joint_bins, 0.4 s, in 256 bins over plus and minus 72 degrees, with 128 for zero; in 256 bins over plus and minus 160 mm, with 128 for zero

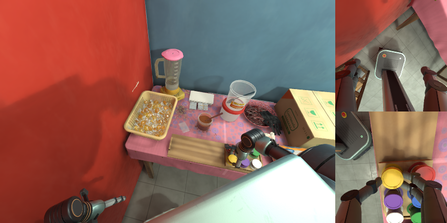R joints -29 47 95 45 -65 38, 268 -475 61, 0 0 -100, 83 -56 0, 39, tips 0 -27 145, 12 31 147, -12 28 146. L joints -29 -5 124 7 -92 98, 272 179 130, 6 -18 -98, 17 -97 19, 126, tips 0 75 145, 12 -74 147, -12 -74 147. Torso joints 858. Base. Camera 121 -30 863, 57 -23 -79, -37 -93 0

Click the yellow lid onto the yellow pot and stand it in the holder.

129 127 126 127 128 127 87 128 103 137 128 150 134 128 148 133 128 128 128 128 128 128 255 128 128 128 128 128 128 128 128 128 128 128 128 128
